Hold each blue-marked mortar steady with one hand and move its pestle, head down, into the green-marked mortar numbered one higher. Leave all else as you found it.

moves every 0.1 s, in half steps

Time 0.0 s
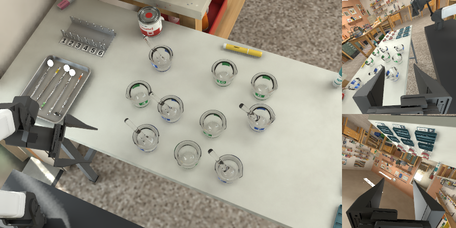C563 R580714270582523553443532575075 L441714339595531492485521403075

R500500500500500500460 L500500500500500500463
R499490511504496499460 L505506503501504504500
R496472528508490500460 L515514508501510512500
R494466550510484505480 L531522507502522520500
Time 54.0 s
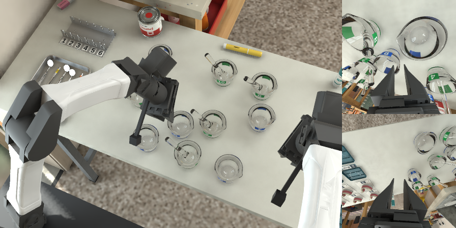C563 R554723329503594535421481558025 L482750368531594513408526529025

L510532491
hold
hold
L507522490494498500481
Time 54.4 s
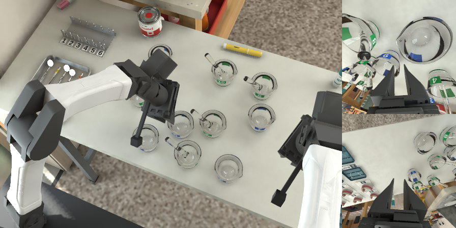C563 R554723329503594535421481558025 L482751369531594513408527529025

L505522488494498500500
hold
hold
hold
L503522489494500502497
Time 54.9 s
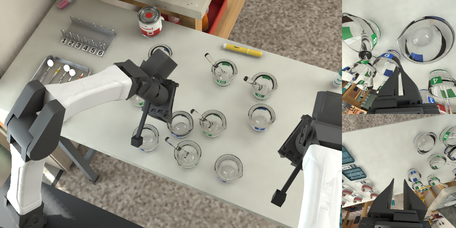C563 R554723329503594535421481558025 L483751369532594513408528528006

L501518489
L494500493494502502500
L485480500495504504500
L479470513493504504500
L474464526
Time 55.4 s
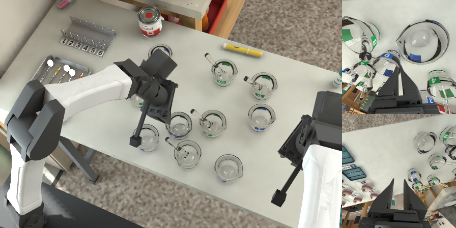C563 R554723329503594535421481558025 L481750368530595511408526529006

L477468550
L480488566500502494500
L486524552
L491554526496506495500
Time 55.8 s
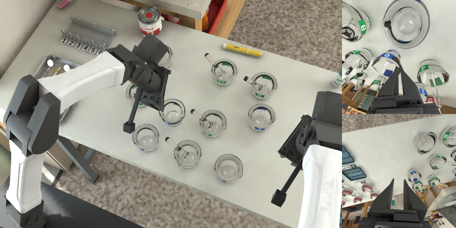C563 R554723329503594535421481558025 L477747377530595513407525527006

L502556506
L510548497496508493500
L511532495
hold
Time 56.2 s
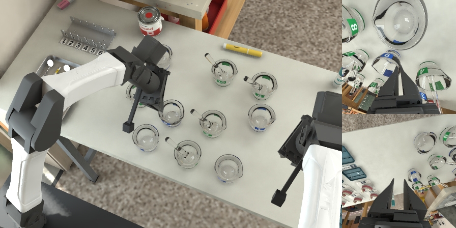C563 R554723329503594535421481558025 L476751378531594512408526528006

hold
L503530491495504497519
hold
hold
hold
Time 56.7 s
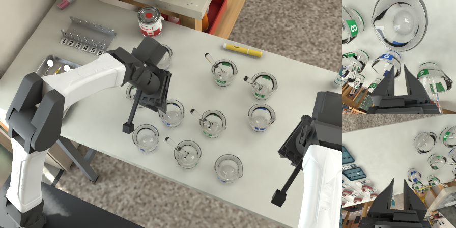C563 R554723329503594534421481558025 L476752378531594512408527529025

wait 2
L502498491
L499454488
L487412491498500501500
L470376503504496505500
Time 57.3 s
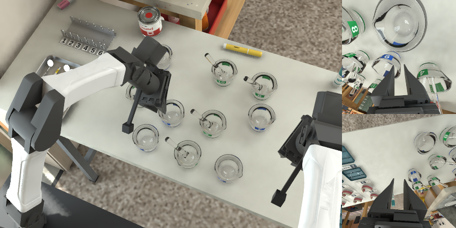C563 R554723329503594534421481558025 L476751377530595510408526528025

L440358509510488505500
L395360506512480507500
L348378501513470509500
L316400492509462510500
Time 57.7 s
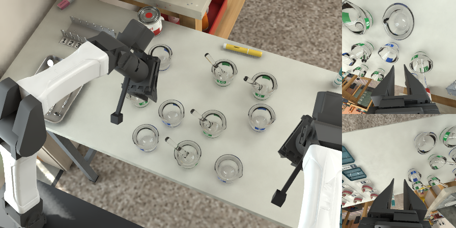C563 R554723329503594534421481558025 L468733380530594518406526524025

L304430478504458513500
L317446473500460513500
L350456473499466511500
R505494480 L389464478500474506500
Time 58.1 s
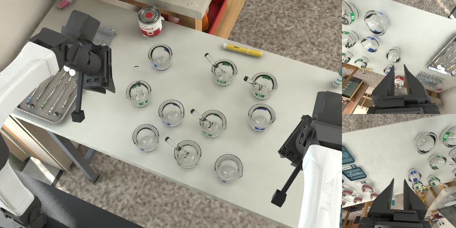C563 R554723329503594534421481558025 L442723379523594526403523503025

L428476482500484506500
hold
L476498482
L482502482497500505500
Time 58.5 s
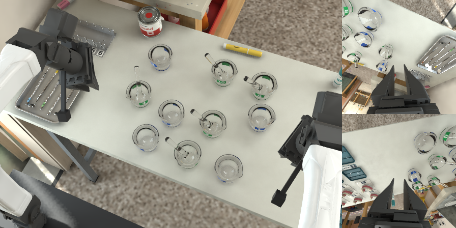C563 R554723329503594534421481558025 L435720379521594529403523496025

hold
hold
hold
hold
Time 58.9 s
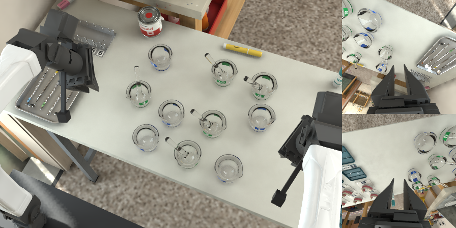C563 R554723329503594534421481558025 L434720379521594528403523496025

hold
hold
hold
hold
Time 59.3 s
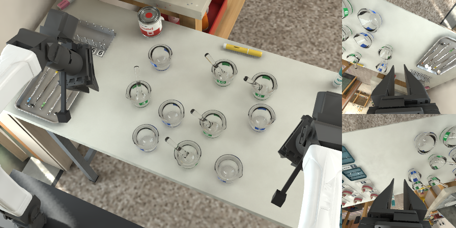C563 R554723329503594534421481558025 L434720379521594528403523496025

hold
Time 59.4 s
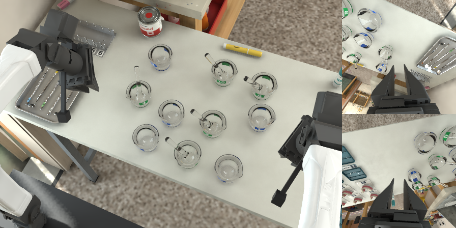C563 R554723329503594534421481558025 L434720379521594528403523496025

hold
hold
hold
hold
hold
hold
hold
hold
hold
hold
hold
hold
hold
hold
hold
hold
hold
hold
hold
hold
hold
hold
hold
hold
hold
hold
hold
hold
hold
hold
hold
hold
L488496487
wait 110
done
